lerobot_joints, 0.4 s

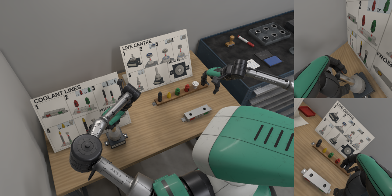R joints 108 77 -85 127 76 -76 46, 450 -242 1095, -1 0 -100, 100 10 -1, 58, tips 14 10 124, 24 83 125, 6 83 125, -10 40 66, -21 39 59. L joints 115 40 -113 97 82 -108 141, 500 251 1016, 0 0 -100, 0 -100 0, 27, tips 15 -26 124, 24 -68 125, 6 -68 126, -10 -40 66, -22 -39 60. Torso joints 277. Base. Camera -101 337 1932, 57 -25 -78, -42 -91 -1
{"right_j1.pos": 107.5, "right_j2.pos": 77.2, "right_j3.pos": -85.5, "right_j4.pos": 127.2, "right_j5.pos": 76.4, "right_j6.pos": -75.7, "right_j7.pos": 46.4, "right_grip.pos": 60, "right_thumb_x.pos": 14.4, "right_thumb_y.pos": 10.3, "right_thumb_z.pos": 124.1, "right_index_x.pos": 23.7, "right_index_y.pos": 82.7, "right_index_z.pos": 125.1, "right_middle_x.pos": 6.3, "right_middle_y.pos": 83.3, "right_middle_z.pos": 124.9, "right_ring_x.pos": -9.9, "right_ring_y.pos": 40.2, "right_ring_z.pos": 65.7, "right_little_x.pos": -21.4, "right_little_y.pos": 38.7, "right_little_z.pos": 59.3, "left_j1.pos": 115.3, "left_j2.pos": 39.6, "left_j3.pos": -113.3, "left_j4.pos": 97.2, "left_j5.pos": 81.6, "left_j6.pos": -108.0, "left_j7.pos": 141.4, "left_grip.pos": 28, "left_thumb_x.pos": 15.0, "left_thumb_y.pos": -25.6, "left_thumb_z.pos": 124.0, "left_index_x.pos": 24.1, "left_index_y.pos": -67.8, "left_index_z.pos": 125.4, "left_middle_x.pos": 6.3, "left_middle_y.pos": -67.6, "left_middle_z.pos": 125.5, "left_ring_x.pos": -9.9, "left_ring_y.pos": -40.1, "left_ring_z.pos": 65.6, "left_little_x.pos": -21.6, "left_little_y.pos": -38.7, "left_little_z.pos": 59.6, "t1.pos": 277.3, "forward.pos": 0.0, "left.pos": 0.0, "turn_left.pos": 0.0}

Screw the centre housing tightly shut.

{"right_j1.pos": 107.5, "right_j2.pos": 77.2, "right_j3.pos": -85.5, "right_j4.pos": 127.2, "right_j5.pos": 76.4, "right_j6.pos": -75.7, "right_j7.pos": 46.5, "right_grip.pos": 60, "right_thumb_x.pos": 14.5, "right_thumb_y.pos": 10.3, "right_thumb_z.pos": 124.2, "right_index_x.pos": 23.7, "right_index_y.pos": 83.1, "right_index_z.pos": 125.1, "right_middle_x.pos": 6.3, "right_middle_y.pos": 83.3, "right_middle_z.pos": 124.8, "right_ring_x.pos": -9.9, "right_ring_y.pos": 40.1, "right_ring_z.pos": 65.3, "right_little_x.pos": -21.1, "right_little_y.pos": 38.7, "right_little_z.pos": 59.3, "left_j1.pos": 115.3, "left_j2.pos": 39.9, "left_j3.pos": -113.3, "left_j4.pos": 97.7, "left_j5.pos": 81.1, "left_j6.pos": -107.7, "left_j7.pos": 140.5, "left_grip.pos": 19, "left_thumb_x.pos": 15.0, "left_thumb_y.pos": -29.1, "left_thumb_z.pos": 124.0, "left_index_x.pos": 24.1, "left_index_y.pos": -62.4, "left_index_z.pos": 125.4, "left_middle_x.pos": 6.3, "left_middle_y.pos": -61.7, "left_middle_z.pos": 125.6, "left_ring_x.pos": -9.9, "left_ring_y.pos": -40.1, "left_ring_z.pos": 65.8, "left_little_x.pos": -20.9, "left_little_y.pos": -39.5, "left_little_z.pos": 58.8, "t1.pos": 277.3, "forward.pos": 0.1, "left.pos": 0.0, "turn_left.pos": 0.0}
